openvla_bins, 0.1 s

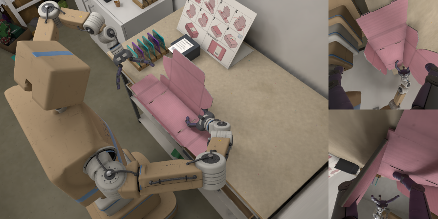R 132 18 1270, -40 -29 87, -63 78 -3, 45, tips 0 -32 146, 0 30 146. L -131 -149 1295, 52 77 37, 84 -53 -7, 126, tips 0 98 129, 0 -97 132. Base. Camera 1968, -11 -53 -84

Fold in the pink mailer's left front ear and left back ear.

128 128 128 128 128 128 116 128 128 128 128 128 128 138 131 140 120 114 126 255 128 129 128 128 127 128 128 128 128
